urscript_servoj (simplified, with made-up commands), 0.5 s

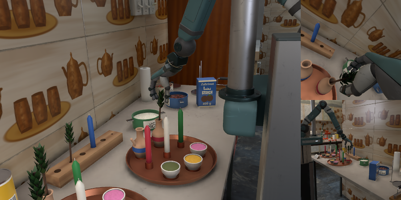R joints -62 33 120 -10 0, 292 468 206, 0 0 -100, 47 88 0, 47, tips 15 16 125, 24 77 125, 7 78 126. Torso joints 872. Base. Camera -639 168 529, 89 33 -32, 33 -94 -5
servoj([-1.0818, 0.5823, 2.0975, -0.1815, -0.0010])
rq_move(131)
set_thumb([0.015, 0.016, 0.125])
set_index([0.024, 0.077, 0.125])
set_middle([0.007, 0.078, 0.126])
set_torso([0.872])
set_base([0.000, 0.000, 0.0000])

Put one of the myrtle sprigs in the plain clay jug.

servoj([-1.0799, 0.5819, 2.0998, -0.1843, -0.0042])
rq_move(173)
set_thumb([0.015, 0.025, 0.125])
set_index([0.024, 0.069, 0.125])
set_middle([0.007, 0.068, 0.126])
set_base([0.000, 0.000, 0.0006])
